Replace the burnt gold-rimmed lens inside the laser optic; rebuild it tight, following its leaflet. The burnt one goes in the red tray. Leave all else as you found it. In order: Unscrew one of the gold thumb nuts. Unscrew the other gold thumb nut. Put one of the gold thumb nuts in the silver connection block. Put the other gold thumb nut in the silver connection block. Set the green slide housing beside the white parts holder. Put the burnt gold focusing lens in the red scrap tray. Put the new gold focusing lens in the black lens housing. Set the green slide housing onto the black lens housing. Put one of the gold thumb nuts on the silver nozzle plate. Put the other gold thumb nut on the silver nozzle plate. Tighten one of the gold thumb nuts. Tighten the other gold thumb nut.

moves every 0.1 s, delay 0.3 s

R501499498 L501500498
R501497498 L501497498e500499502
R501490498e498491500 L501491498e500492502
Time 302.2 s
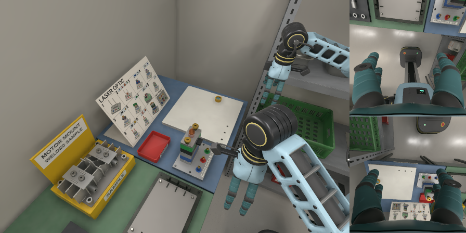C547 R595625403500600500463500407112t519434631i519566631m481566631r481434631e663597381 L543623309500600500537500593112t519566631i519434631m481434631r481566631e582605254

R501481499e498483500 L501482498e500484502
R501473499e497476499 L501473498e501478505
R501467498e495473498 L501467498e505474510
R501469498e496473499 L501469499e503474507
R501470498e497473499 L501471499e502474505
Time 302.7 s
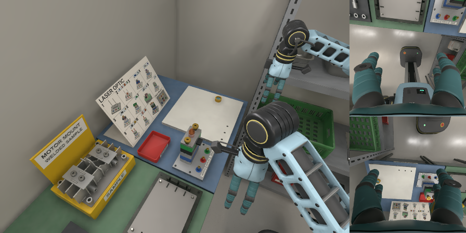C547 R595622403500600500463500407112t519434631i519566631m481566631r481434631e663595381 L543621309500600500537500593112t519566631i519434631m481434631r481566631e583602254

R500472499e498474500 L501473498e500474502
R500473498e498474500 L501474498e499475500
R501477498e500475501 L501477498e495476496
R501484498e502479502 L501484498e494480493
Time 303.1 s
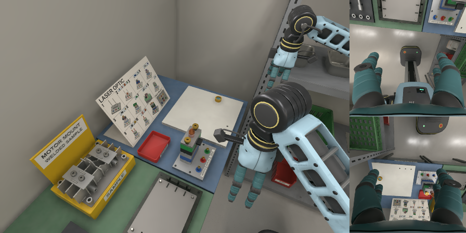C547 R595612403500600500463500407112t519434631i519566631m481566631r481434631e662585380 L544610309500600500537500593112t519566631i519434631m481434631r481566631e584593256

L501492498
hold
hold
hold
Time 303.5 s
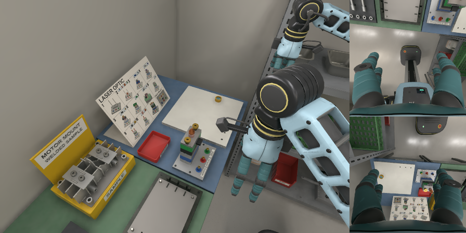C547 R595604403500600500463500407112t519434631i519566631m481566631r481434631e663576380 L544602309500600500537500593112t519566631i519434631m481434631r481566631e583584255

hold
hold
B502504501
B508514505
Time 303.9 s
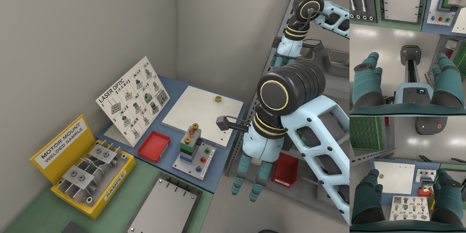C547 R594603403500600500463500407112t519434631i519566631m481566631r481434631e663575381 L543602309500600500537500593112t519566631i519434631m481434631r481566631e582583254

B515528510
B520539514
B523545516
B524545516
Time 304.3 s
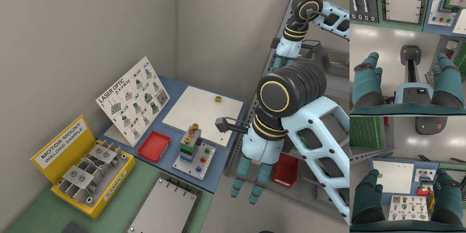C547 R591603401499600499464499407112t519434631i519566631m481566631r481434631e660575379 L541601306499600499536501593112t519566631i519434631m481434631r481566631e580583251

B520539514
B514527510
B507513505
hold
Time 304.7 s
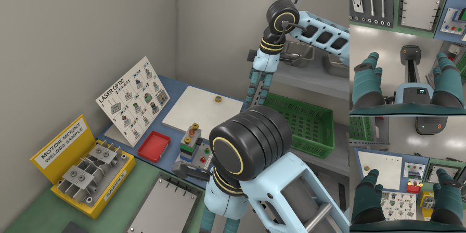C547 R566603380500600500468501405112t519434631i519566631m481566631r481434631e639575364 L521602283501600500531499595112t519566631i519434631m481434631r481566631e566583233

hold
hold
hold
hold
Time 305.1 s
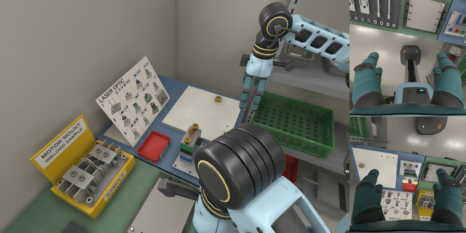C547 R562603376500600500470500405112t519434631i519566631m481566631r481434631e632575359 L518601279500600500530500595112t519566631i519434631m481434631r481566631e561583226

hold
hold
hold
hold
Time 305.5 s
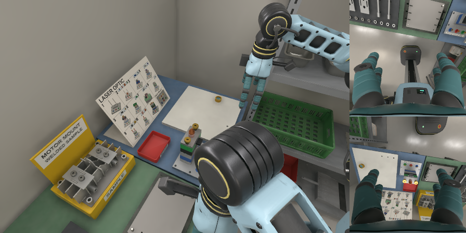C547 R562603376500600500470500405112t519434631i519566631m481566631r481434631e632575359 L517602279500600500530500595112t519566631i519434631m481434631r481566631e561583226

R502498499500499501500
R506496501498498502500
R513494505497497505500e514502505
R520492509495496507500e522503507
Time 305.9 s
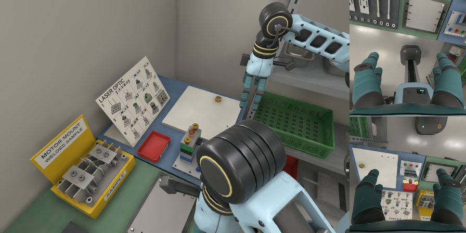C547 R562603377500600500470500405112t519434631i519566631m481566631r481434631e632575359 L518601279500600500530500595112t519566631i519434631m481434631r481566631e561583226

R526490511493493510500e530505509
R531490512491491513500e536509512
R534492512489488516500e541515515 L501500498
R535494510488485519500e545521517
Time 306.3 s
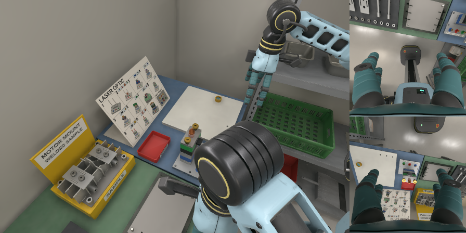C547 R566601379494600495474494404112t519434631i519566631m481566631r481434631e637576360 L518601279500600500530500595112t519566631i519434631m481434631r481566631e561583227

R535497507487481522500e546528519
R533500502486477526500e544536520
R528502495486473530500e540544521
R522503488487469533500e533551522
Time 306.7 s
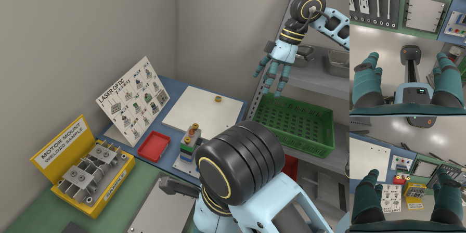C547 R577599383476595480491478403112t519434631i519566631m481566631r481434631e651580365 L518601279500600500530500595112t519566631i519434631m481434631r481566631e560583227

R514507479488465535500e523556524
R503519472491462534500e510561526
R488540464495459529500e494563527
R474556456499460522500e476564528
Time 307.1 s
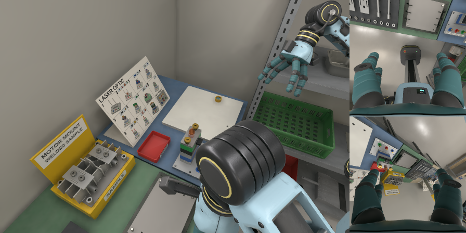C547 R586599381454577455532467411112t519434631i519566631m481566631r481434631e666595372 L518601279500600500530500595112t519566631i519434631m481434631r481566631e560583227

R463557450499464515500e457558527
R457545444499468508500e441549522 Le501500502
R455531437501472503500e429535516
R456519428507473500500e423515508 Le499500501
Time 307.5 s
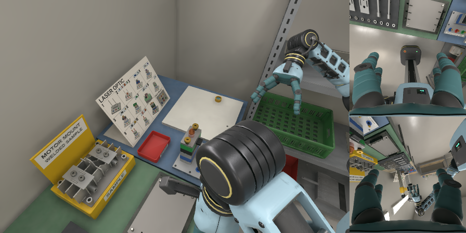C547 R581613369459558430577481439112t519434631i519566631m481566631r481434631e667616381 L518601279500600500530500595112t519566631i519434631m481434631r481566631e560583227

R461512422513475499500e422497500 Le499502502
R467508420519476499500e424481492
R475507423524478500500e431467485
R482508430529481501500e441457479
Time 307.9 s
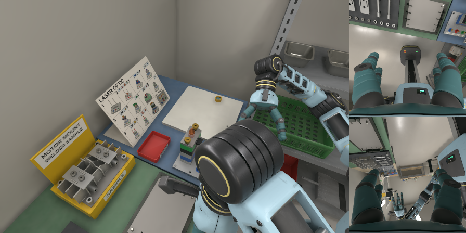C547 R566624347483559421594485469112t519434631i519566631m481566631r481434631e645630388 L518601279500600500530500595112t519566631i519434631m481434631r481566631e560582226

R488510439532485502500e451451474
R492511451533489503500e461449470
R494511462532492504500e471450468
R495510473531494504500e479453468
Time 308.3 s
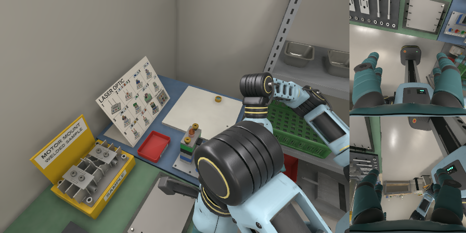C547 R558627322503579439599490492112t519434631i519566631m481566631r481434631e621621384 L518602279500600500530500595112t519566631i519434631m481434631r481566631e560583226

R496508482528496505500e486457469
R497506489525498505500e491463472
R497505495521499505500e496470476
R498503498516500504500e498478481
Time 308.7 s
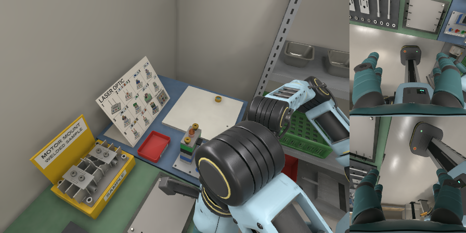C547 R556631310505596473600494500112t519434631i519566631m481566631r481434631e609604373 L518601279500600500530500595112t519566631i519434631m481434631r481566631e561583227

R499501499511500503500
hold
hold
R501500500
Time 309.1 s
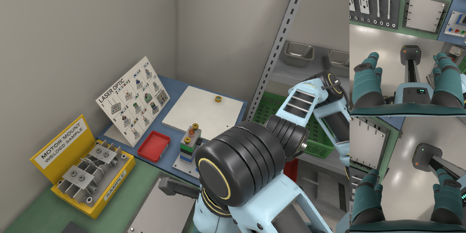C547 R554633309501600496600499501112t519434631i519566631m481566631r481434631e607593365 L518601279500600500530500595112t519566631i519434631m481434631r481566631e560583226

hold
hold
hold
hold
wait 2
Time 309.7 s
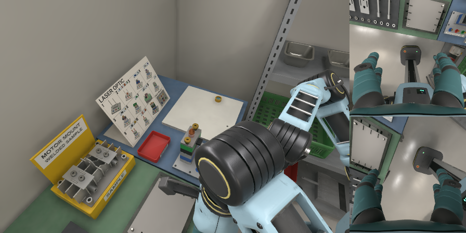C547 R554633309500600500600500501112t519434631i519566631m481566631r481434631e607591363 L518601279500600500530500595112t519566631i519434631m481434631r481566631e560583227

R502499498
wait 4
B503498496
B510494487
B519489474
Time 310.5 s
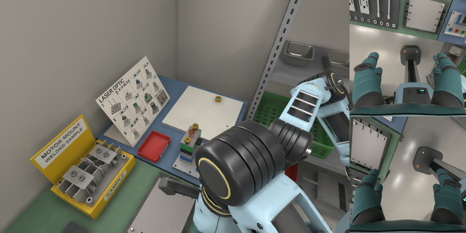C547 R554633309500600500600500501112t519434631i519566631m481566631r481434631e607591363 L518601279500600500530500595112t519566631i519434631m481434631r481566631e560583227

B528483461
B536477450
B542472441
B546469435
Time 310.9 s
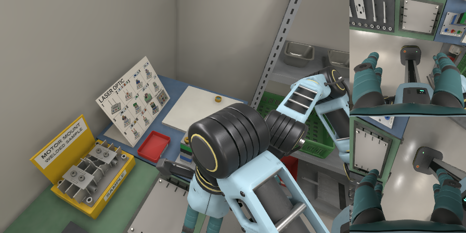C547 R553633318500600500600500495112t519434631i519566631m481566631r481434631e608591368 L515601289500600501535499594112t519566631i519434631m481434631r481566631e556583234

B548468432
B549468431
B547469433
B544471438
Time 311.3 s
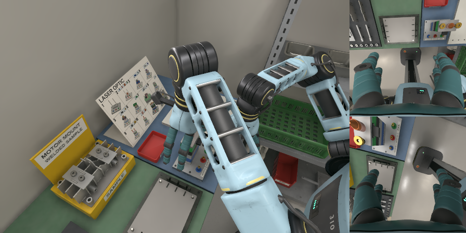C547 R552633352500600500597500477112t519434631i519566631m481566631r481434631e615591389 L509602332500600500552500585112t519566631i519434631m481434631r481566631e540583266

B539474445
B533479454
B524484465
B515490478
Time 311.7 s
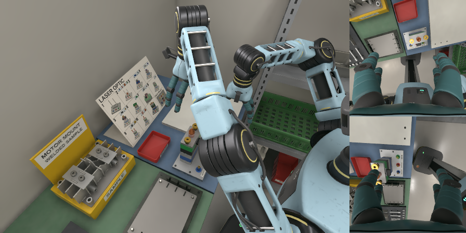C547 R558633388500600499591500458112t519434631i519566631m481566631r481434631e627591411 L512602376500600500568500573112t519566631i519434631m481434631r481566631e529583306

B506496491
hold
hold
hold
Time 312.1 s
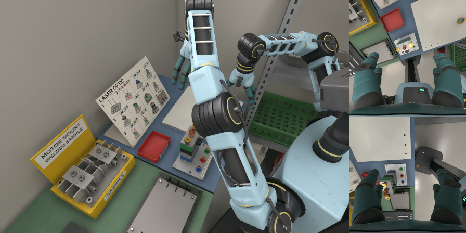C547 R564633404500600499587500450112t519434631i519566631m481566631r481434631e636591422 L517601397500600500574500567112t519566631i519434631m481434631r481566631e527583328

hold
hold
hold
hold
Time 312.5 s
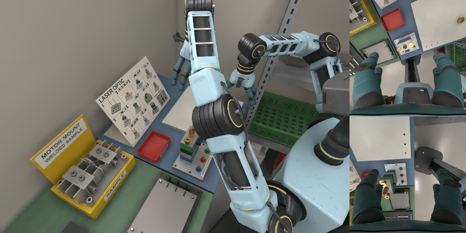C547 R563633402500600500587500450112t519434631i519566631m481566631r481434631e636591423 L517601395500600500574500567112t519566631i519434631m481434631r481566631e527583329

hold
hold
hold
hold
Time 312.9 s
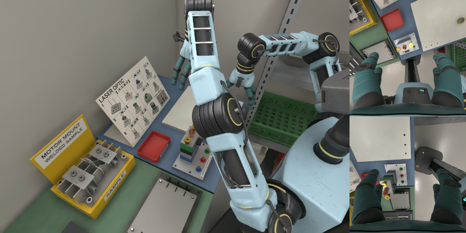C547 R564633403500600500587500450112t519434631i519566631m481566631r481434631e636591423 L517601395500600500574500567112t519566631i519434631m481434631r481566631e527583329

R496501500t500512500i500488500m500488500r500512500 L500507494500492500500t500488500i500512500m500512500r500488500
R491503501 L499514488500483500500
R484506503500499500500t500511500i500489500m500489500r500511500 L497523482500473500500t500489500i500511500m500511500r500489500
R478508504t500510499i500490499m500490499r500510499 L496528479500466500500t500489499i500510499m500510499r500489499
